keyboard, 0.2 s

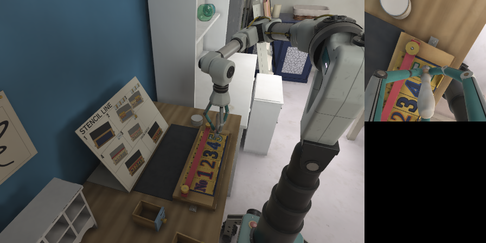R 148 649 797, 0 100 -1, 92 0 -39, 16, tips 0 -13 198, 12 8 199, -13 9 199. Base. Camera 716, -1 60 80, 100 2 0

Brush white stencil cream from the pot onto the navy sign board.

> a10 w3 x15
